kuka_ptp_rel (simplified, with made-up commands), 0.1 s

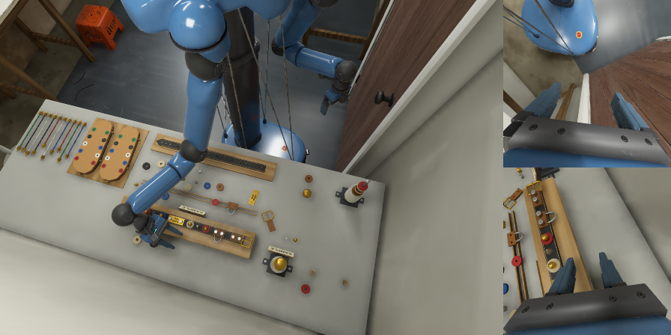R joints 76 20 84 37 -109 89, 315 -620 881, 53 26 -81, 44 -90 -1, 45. L joints 8 -30 142 0 -112 -8, 236 238 875, 0 0 -100, 0 100 0, 94. Torso joints 682. Base. Camera 607 -420 1953, -30 18 -94, 59 80 -4

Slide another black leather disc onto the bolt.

R: PTP_REL {A1 1.77, A2 2.77, A3 -5.15, A4 -0.56, A5 1.14, A6 -2.91}
